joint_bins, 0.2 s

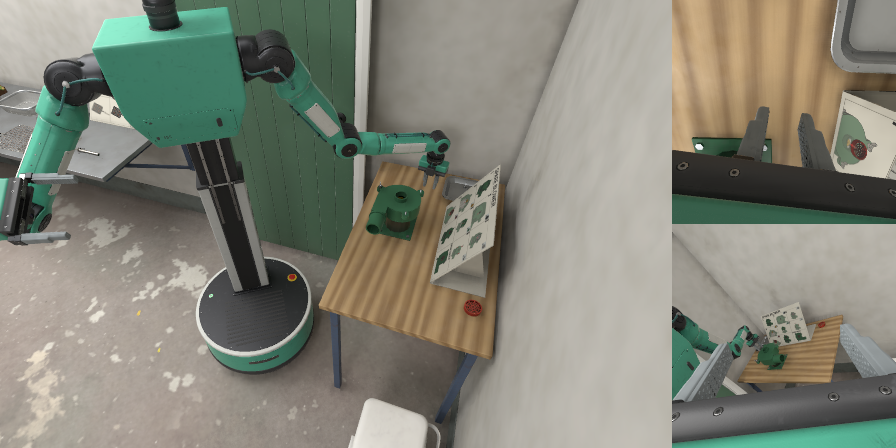R joints 18 37 7 118 -62 79 -19, 480 -226 647, 9 99 -11, 91 -13 -40, 110. L joints -6 30 88 52 7 -82 48, 44 831 105, 0 0 -100, 69 73 0, 30. Torso joints 919. Base. Camera 1147 154 1151, -68 16 -72, 26 97 -2

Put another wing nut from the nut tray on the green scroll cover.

129 128 126 129 127 127 129 255 128 130 128 123 128 130 128 71 128 128 141 129
